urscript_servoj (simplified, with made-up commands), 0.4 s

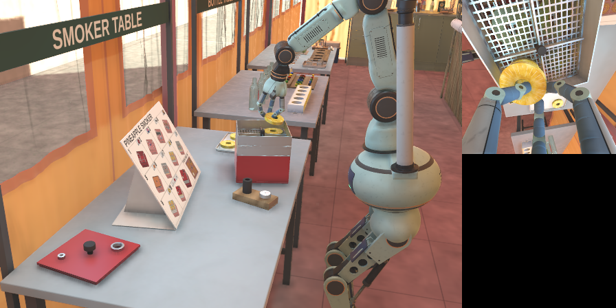R joints -4 1 123 -14 39 42, 399 -5 235, 19 -12 -97, 86 -45 23, 26, tips 0 -22 146, 18 10 146, -18 11 146. Torso joints 270. Base. Camera 149 1821 785, 20 -91 -37, -97 -22 2
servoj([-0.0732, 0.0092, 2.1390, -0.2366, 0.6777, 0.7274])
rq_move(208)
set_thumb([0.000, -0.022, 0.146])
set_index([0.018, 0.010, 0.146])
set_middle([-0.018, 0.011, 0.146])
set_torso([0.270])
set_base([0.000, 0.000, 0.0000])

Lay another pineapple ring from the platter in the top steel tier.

servoj([-0.2871, -0.0077, 2.2010, -0.3662, 0.6675, 1.0832])
rq_move(235)
set_thumb([0.000, -0.015, 0.144])
set_index([0.011, 0.004, 0.142])
set_middle([-0.012, 0.005, 0.144])
